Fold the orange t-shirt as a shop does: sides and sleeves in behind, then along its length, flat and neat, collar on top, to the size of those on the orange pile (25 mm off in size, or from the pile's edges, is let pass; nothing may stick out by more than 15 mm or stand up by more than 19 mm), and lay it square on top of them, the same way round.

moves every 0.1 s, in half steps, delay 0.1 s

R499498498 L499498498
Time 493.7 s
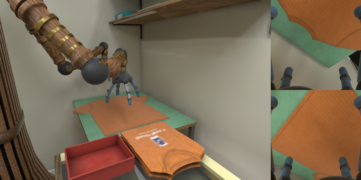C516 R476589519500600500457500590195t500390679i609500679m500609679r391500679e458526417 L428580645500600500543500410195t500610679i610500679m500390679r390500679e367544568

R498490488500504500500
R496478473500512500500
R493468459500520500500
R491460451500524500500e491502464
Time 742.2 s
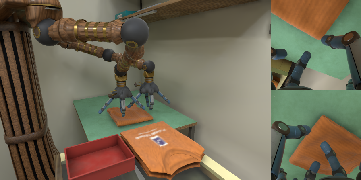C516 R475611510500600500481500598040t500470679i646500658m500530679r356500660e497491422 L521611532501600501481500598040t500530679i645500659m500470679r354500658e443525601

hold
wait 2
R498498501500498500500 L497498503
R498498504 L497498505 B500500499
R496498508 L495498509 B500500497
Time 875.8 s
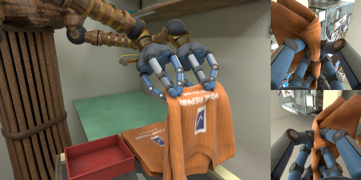C516 R527538374538569438541547578010t500488679i515501681m499517681r489497679e422459354 L557538388524569432586453482010t500513679i517497680m502484680r488502679e516505537

hold
hold
hold
hold
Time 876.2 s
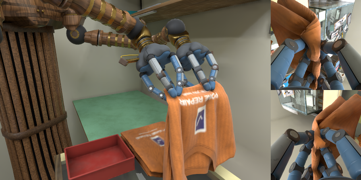C516 R527538374538569438541547578010t500488679i515501681m499517681r489497679e422459354 L557538388524569432586453482010t500513679i517497680m502484680r488502679e516505537

R492498509 L493500511
R490500519e510500510 L488502520
R486502524 L486502524
R486504524 L486502524
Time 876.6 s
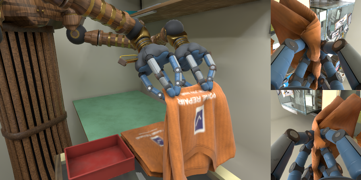C516 R525538377538569438541547578010t500488679i515501681m499517681r489497679e423458355 L555538391524569432586452483010t500513679i517497680m502484680r488502679e516505540

R486506524 L486504524
R486506524 L486506524
R485506523 L486506524
R485508523 L485506523
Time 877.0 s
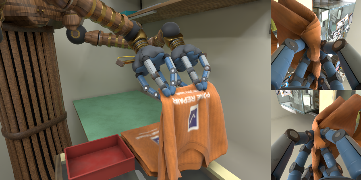C516 R523540383538569438541547578010t500488679i515501681m499517681r489497679e425459356 L553540397524569432586452483010t500513679i517497680m502484680r488502679e515508546

R485510526 L486508524
R485512526 L485512523
R485514523 L486516524
R485518523e513508513 L485518523
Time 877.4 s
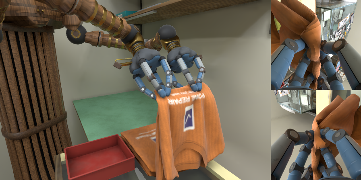C516 R520543388538569438541547578010t500488679i515501681m499517681r489497679e427461358 L550543402524569432586452483010t500513679i517497680m502484680r488502679e514511551

R485520526e514508514 L486518524
R485520526e515516511 L485520526
R485522523 L483522524
R485526523 L485526523
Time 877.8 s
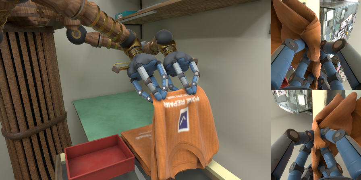C516 R518548393538569438541547578010t500488679i515501681m499517681r489497679e429463360 L548548407524569432586452483010t500513679i517497680m502484680r488502679e512515557

R483528524 L485526523
R483528524 L483526524e491514520
R483528524 L485526526
R485526526 L485528526
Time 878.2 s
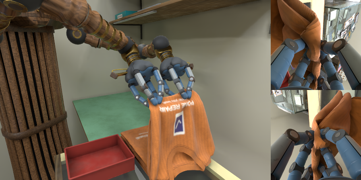C516 R515554398538569438541547578010t500488679i515501681m499517681r489497679e432467362 L545554413524569432586452483009t500513679i517497680m502484680r488502679e510518563

R483526527 L485528526
R482526525 L483526527
R482526525 L483526527
R483526527e518516522 L483524527
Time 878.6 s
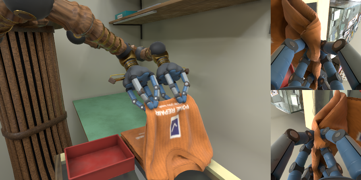C516 R512560404538569438541547578010t500488679i515501681m499517681r489497679e435472365 L543561419525569432586452483010t500513679i517497680m502484680r488502679e506523569

R483526527e518518522 L482526525
R483526527 L483528527500500500500
R483528527500500500500 L483526527499500498500
R482528525 L483528527
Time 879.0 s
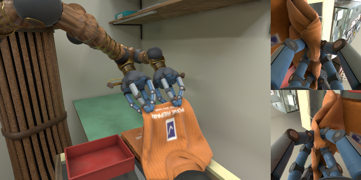C516 R509567410538569438541547578010t500488679i515501681m499517681r489497679e439476369 L539567424525569432586452483009t500513679i517497680m502484680r488502679e502528575

R482528528 L483528527
R482526528 L483526527
R483526527499500498500 L483526527
R483528527 L483526527
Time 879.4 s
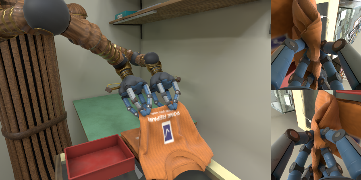C516 R506573416538568438541547578010t500488679i515501681m499517681r489497679e442481373 L536573430525568431586452483009t500513679i517497680m502484680r488502679e497533581

R483528527e516520526 L482528528498500501500
R483526527 L482526528
R482526528498500501500 L482526528
R480528527 L483526527
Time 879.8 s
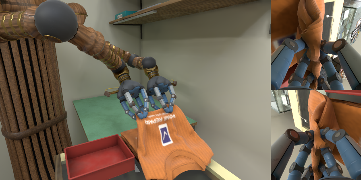C516 R503579423538568437541548577010t500488679i515501681m499517681r489497679e445486378 L533579437525568431586452484009t500513679i517497680m502484680r488502679e492537587

R483526527 L483528527
R485526526 L484528528499500498500
R483526527499500498500 L483526527
R482526528 L483524527
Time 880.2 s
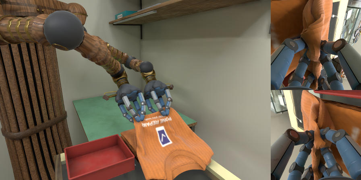C516 R500585429538567437541549577010t500488679i515501681m499517681r489497679e447492383 L530586443525567430586451484009t500513679i517497680m502484680r488502679e485540593

R483524527 L485524526
R485524526 L485524526
R483524527e511518530 L483522527
R483522527e510518528 L483522527500500500500
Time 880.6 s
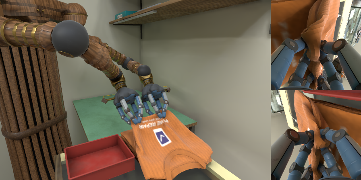C516 R497591435538567436541549577010t500488679i515501681m499517681r489497679e449497389 L527591449525567430586451484009t500513679i517497680m502484680r488502679e480543598

R483520527 L483520527
R483520527499500498500 L483520527
R483520527 L483518527499500498500
R485516526499500498500 L483518527
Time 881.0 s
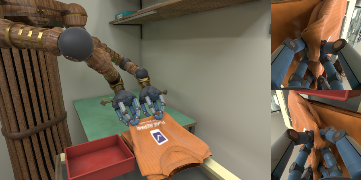C516 R494596441539566436542549576010t500488679i515501681m499517681r489497679e451502394 L524596455526566430586451484009t500513679i517497680m502484680r488502679e474544603

R483516527499500498500e508516532 L486516527499500498500
R483516527e513500541 L485516526
R485514526499500498500e515488547 L482514525497500500500
R485512526e512498542 L483512527
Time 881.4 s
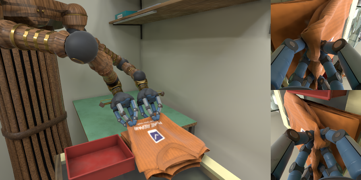C516 R491599446540565435542550576010t500488679i515501681m499517681r489497679e453502402 L521600460526565429585450485009t500513679i517497680m502484680r488502679e468545609

R482512525497500500500e507510533 L485512526
R483510524 L486510524499500498500
R485508523499500498500 L486508524
R485508523499500498500 L485506523497500500500
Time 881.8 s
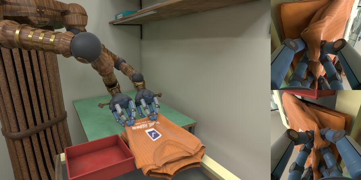C516 R489602452540564434542551575010t500488679i515501681m499517681r489497679e454504409 L519602466527564428585449486009t500513679i517497680m502484680r488502679e463544613

R485506523497500500500e505504535 L485506523497500500500e480496519
R487504521497500500500e507494541 L487504521496500498500e480496519
R488504523499500498500e507492541 L487504521e484490518
R488502520499500498500e506494536 L488502520e487488516
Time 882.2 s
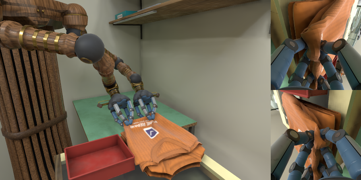C516 R486604457540562433543552574010t500488679i515501681m499517681r489497679e456504416 L516604471527562426584448488009t500513679i517497680m502484680r488502679e457544618

R490500510e503496523 L492502512
hold
hold
hold
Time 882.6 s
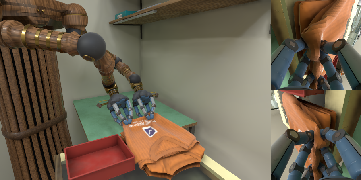C516 R485604458541562432543552574010t500488679i515501681m499517681r489497679e456503419 L516604472527562426584448487009t500513679i517497680m502484680r488502679e456543619

L497496500499500498500
hold
R497498500499500498500t500508494i482499488m501480487r514503490 L497498500t500491494i482503489m498517489r515498490
Rt500485501i508499497m501507496r487503499 L499498498t500515499i508503497m498491497r488498498
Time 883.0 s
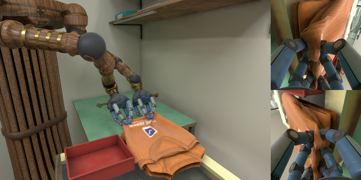C516 R485604458541561432543552573010t500488679i515501681m499517681r489497679e456503419 L516604472528561426584447488010t500513679i517498680m502484680r488502679e456543619

R497498497t500466500i534499499m501530498r461503502 Lt500536500i531502499m498469499r470498500
R496496495t500459501i532499499m501537499r459503501 L500496500t500540501i534502499m498462500r464498500
Rt500473499i534500500m501533500r466502501 L500496500t500527500i532500501m500467501r464499501
R496496498t500488499i517500500m500516500r485501499 L502496499i516500500m500484500r480500500
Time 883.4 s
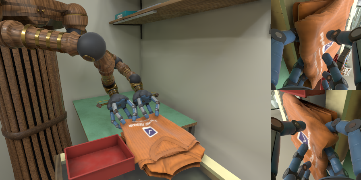C516 R485603458541561432543552573087t500447679i551500679m500553679r448500679e456503419 L516604472528561426584447488088t500554679i552500679m500447679r450500679e456543619

R496496498i508500500m500505500 L502496499t500502499i506500500m500495500r491500500
R497496497499500498500i501500500r499500500 L499496498497502500500
R496496495m500499500 L499496498m500501500
R495496497 L500494497
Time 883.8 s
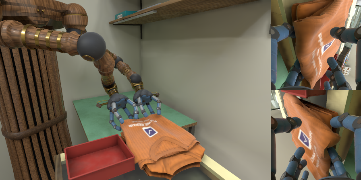C516 R485603457541561432543553573090t500445679i555500679m500555679r445500679e456503418 L517603472527560425584447488090t500555678i555500679m500445679r445500679e457541619

R495494497 L500494497
L499496498
R497496497499500498500 L502496499
R497496497 L502494499
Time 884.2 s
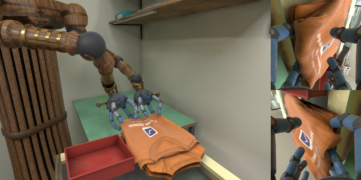C516 R485602457542560432544553573090t500445679i555500679m500555679r445500679e456503418 L518603472527560425584447488090t500555678i555500679m500445679r445500679e458541619

R496496495 L502494499
R495496497 L502494499499500498500
R495496497
R497496497499498498500 L500496500
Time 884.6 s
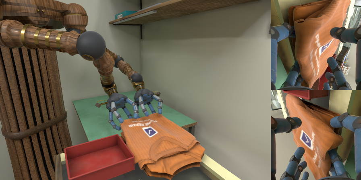C516 R485602456542560432544553573090t500445679i555500679m500555679r445500679e456502417 L519602472527560424584447488090t500555678i555500679m500445679r445500679e459540619

R497496497 L500496500498500501500
R497496497 L502496499
R496496495 L502496499
R495496497 L502494499
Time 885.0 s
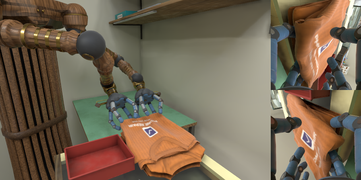C516 R485601455543559432543553573090t500445679i555500679m500555679r445500679e456502417 L519601472527559424584447488090t500555678i555500679m500445679r445500679e460539619

R495496497 L502494499499502498500
R496496498499500498500
R497496497 L499498498
R496496498 L499496498
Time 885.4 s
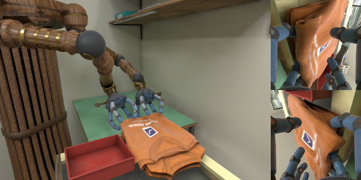C516 R484601455543559431544553573090t500445679i555500679m500555679r445500679e456502417 L520601472526559423584447488090t500555678i555500679m500445679r445500679e461538619

R496496498
R497496497 L499496498
hold
hold
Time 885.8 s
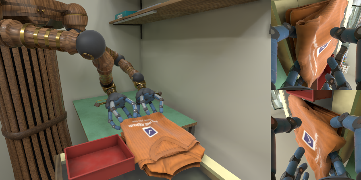C516 R484600455543559431544553573090t500445679i555500679m500555679r445500679e456501416 L520600472526559423584447488090t500555678i555500679m500445679r445500679e461537619

hold
R492504506t500498500i501500500m500502500r499500500 L495504507499500498500t500502500i502500500m500498500r498500500
R487510513499500498500t500493500i507500500m500507500r493500500 L493510516t500508500i507500500m500493500r493500500
R485514520t500488500i512500500m500513500r487500500e504504536 L489512522t500513500i512500500m500487500r488500500
R484512521497500500500t500484500i516500500m500516500r483500500e505498540 L488512523497500500500t500516500i516500500m500484500r484500500
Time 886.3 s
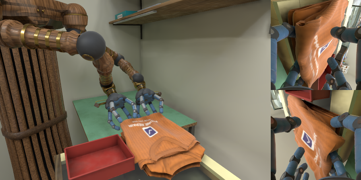C516 R483602457543558431544553572098t500441679i559500679m500559679r441500679e456503420 L520602474527558423583446488099t500560678i559500679m500441679r441500679e459536621

R485508523t500483500i518500500m500518500r482500500e503500539 L488508523t500517500i518500500m500482500r482500500
R485508523t500487500i514500500m500513500r487500500e502500537 L488506523t500512500i514500500m500486500r486500500
R485504526m500508500e501502533 L486504527m500492500
R480500529e500506528 L483502532
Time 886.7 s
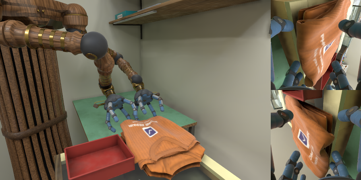C516 R480604462543557430544554572136t500421679i578500679m500578679r422500679e457502428 L518604479527557422583446489137t500578679i578500679m500422679r422500679e456533625

R478500533e500506531 L481500534503500500500
R481500534503500500500e501494536 L483498532
R486498524504500502500e503480529 L486498524504500502500
R490494513505500503500e503476513 L493494514505500503500
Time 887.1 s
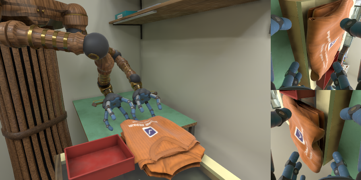C516 R477604469543558431544553572139t500420679i579500679m500579679r421500679e457501435 L515604487527558423583446489139t500579679i580500679m500421679r420500679e453528629

R494484505509500505500e504472492 L498484507509500505500
R496472501512502505500 L500472503512500505500e520476499
R494460499514502507500 L500460500515500506500
R496450498515502509500 L501450502515500506500
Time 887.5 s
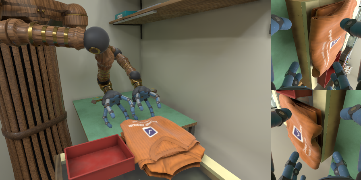C516 R476600470540564435542550576139t500420679i579500679m500579679r421500679e458495430 L515601489525565428586450485139t500579679i580500679m500421679r420500679e456523630

R497446500515500509500 L501446502515500506500
R497448497514500507500 L503448500515498506500
R497454497514502507500e498464460 L503452497514500504500e540456488
R499460496514502507500 L503458497514500504500
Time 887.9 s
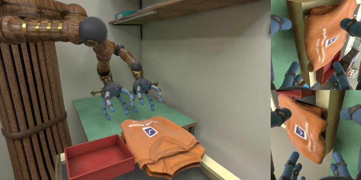C516 R475589471536575444539543581139t500420679i580500679m500579679r421500679e458486419 L516589490522574437588457480139t500579679i580500679m500421679r420500679e464512629

R502460490512502508500 L505460493515500506500
R504462486512500508500 L507460486515500506500
R506462479514500507500 L510462481515500506500
R508462475514502507500 L512462477515500506500
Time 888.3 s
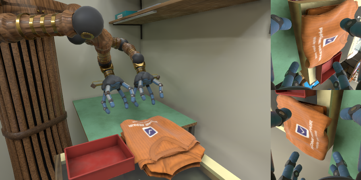C516 R476582469531581450537538585139t500420679i580500679m500579679r421500679e455480408 L517582488519581444589462476139t500579679i580500679m500421679r420500679e475502623

R511462473514502507500e483472442 L512462474515500506500
R513464471514500507500e480468441 L514462473515500506500
R511464470514500507500 L517462470514500504500
R512464467515502509500 L517464468514498504500
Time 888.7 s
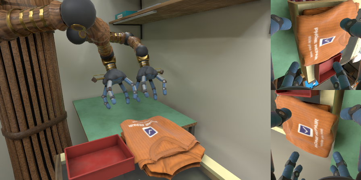C516 R479574463526587459536531588139t500420679i580500679m500579679r421500679e451474394 L521574483515587454591469472139t500579679i580500679m500421679r420500679e487490613

R515464465515502509500 L516466466515498506500
R515468462514500507500 L518466465515500506500
R514470463514500507500 L518468465515500506500
R515470465514500507500e470512442 L516470466515500506500
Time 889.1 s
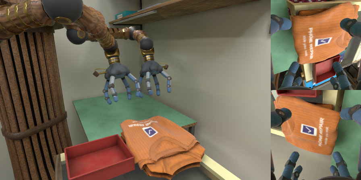C516 R483567456521592468535523591139t500420679i580500679m500579679r421500679e444471380 L525567476512592464593476470139t500579679i580500679m500421679r420500679e498481600

R515472467514502507500 L516470466515500506500
R513474466514502507500 L517472468514500504500
R513474466511500507500 L516474469513500503500
R513476469509500505500 L513474469510500502500
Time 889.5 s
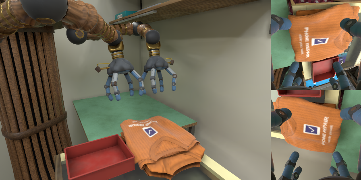C516 R487561448514597478534516593139t500420679i580500679m500579679r421500679e438472369 L530561469508597475593484468139t500579679i580500679m500421679r420500679e505474587

R513478471508500504500 L511476470510500502500
R513478471508500504500 L513478471510500502500e521478447
R512478464507500505500 L515476465508500501500
R487506497499500498500 L495500494500500500500 B500500500
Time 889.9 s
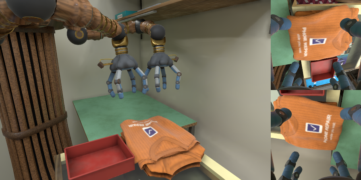C516 R490557444511598483533512594139t500420679i580500679m500579679r421500679e433472362 L532559466506597479594487468139t500579679i580500679m500421679r420500679e507472581

hold
hold
hold
L496498495
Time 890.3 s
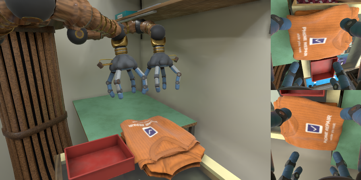C516 R488558445512598482533513593140t500420679i580500679m500579679r421500679e434473364 L532559466505597478594488468139t500579679i580500679m500421679r420500679e507473581

R496500498 Le501516502
Le503534503
Le503540503
hold
